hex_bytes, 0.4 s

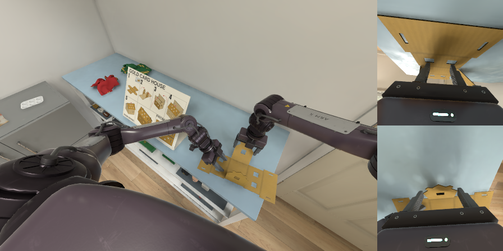R 273 613 341, 0 100 1, 90 0 -44, 87. L 165 654 282, 61 74 -29, 43 0 90, 50. Base. Camera 1471, 0 78 62, 100 0 0

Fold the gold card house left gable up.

6B88027588008008003CB8008008008008008008B5800800800
